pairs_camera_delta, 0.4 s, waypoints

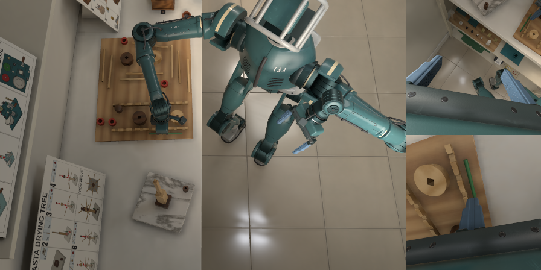R -160 -27 1665, 0 35 94, 1 94 -35, 0. L 293 3 1367, -49 50 71, -39 -86 33, 110. Base. Camera 1614, 1 -35 -94

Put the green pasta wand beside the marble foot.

R: position x=+0 y=+13 z=+37 rotation rx=-0.4 ry=-0.1 rz=+0.1
